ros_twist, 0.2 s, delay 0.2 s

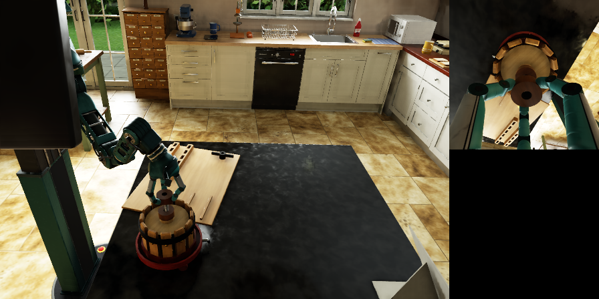R 521 -348 259, 0 0 -100, -99 15 0, 43, tips 0 -26 152, 27 16 151, -28 16 152. Base. Camera 754 -1160 952, -5 85 -53, 100 7 2

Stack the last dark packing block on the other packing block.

twist: {linear: {x: 0.000, y: 0.000, z: -0.070}, angular: {x: 0.00, y: 0.00, z: 0.00}}
gripper: {position: 0.029}
thumb: {thumb_x: 0.000, thumb_y: 0.000, thumb_z: 0.000}
index: {index_x: 0.000, index_y: 0.000, index_z: 0.000}
middle: {middle_x: 0.000, middle_y: 0.000, middle_z: 0.000}
cmd_vel: {linear: {x: 0.000, y: 0.000}, angular: {z: 0.00}}
